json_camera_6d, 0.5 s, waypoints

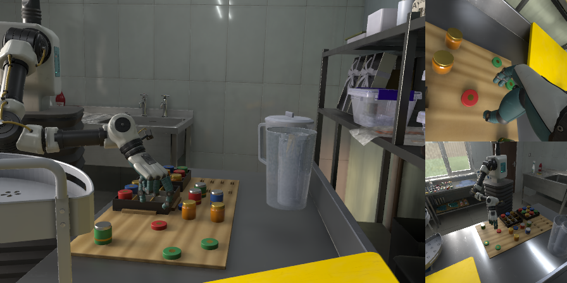R -163 166 1019, -4 98 17, 89 11 -44, 64, tips 15 8 125, 23 86 125, 6 86 125, -10 40 66, -22 40 59. Base. Camera 1253, 3 -98 -18
{"arm": {"position": [-0.163, 0.166, 1.019], "rotation": [0.451, -0.137, 0.882, 0.892, 0.115, -0.438], "gripper": 0.064, "thumb": [0.015, 0.008, 0.125], "index": [0.023, 0.086, 0.125], "middle": [0.006, 0.086, 0.125], "ring": [-0.010, 0.040, 0.066], "little": [-0.022, 0.040, 0.059]}, "base": [0.000, 0.000, 0.000]}

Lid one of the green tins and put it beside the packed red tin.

{"arm": {"position": [-0.096, 0.210, 0.888], "rotation": [0.830, -0.067, 0.553, 0.556, 0.164, -0.815], "gripper": 0.064, "thumb": [0.015, 0.008, 0.125], "index": [0.023, 0.086, 0.125], "middle": [0.006, 0.087, 0.125], "ring": [-0.010, 0.040, 0.066], "little": [-0.022, 0.040, 0.059]}, "base": [0.000, 0.000, 0.000]}
